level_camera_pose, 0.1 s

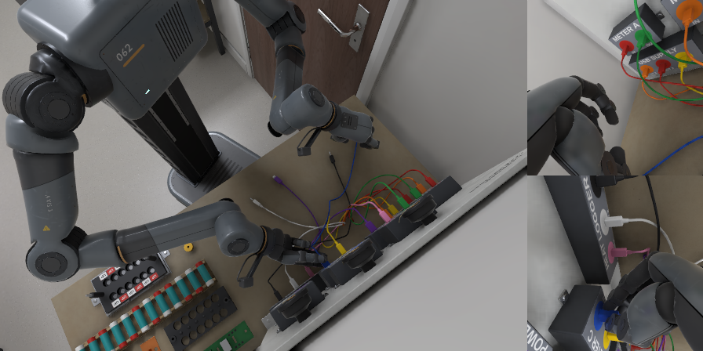R 72 760 51, 98 5 -19, -4 100 8, 2, tips 13 39 123, 24 56 125, 6 57 125, -14 43 56. L 175 744 343, 19 97 17, -97 15 19, 15, tips 17 -25 107, 26 -68 109, 6 -44 74, -13 -40 67. Base. Camera 911, -7 94 33, 100 8 0
R518690263598505481496600508002t500500500i500500500m500500500r500500500 L544686336519597517403515519015t500500500i500500500m500500500r500500500 B500500500

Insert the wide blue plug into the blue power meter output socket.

R519690262598504481497600507000t511547469i498472485m500474484 L544686335518597517403515519015m500500499
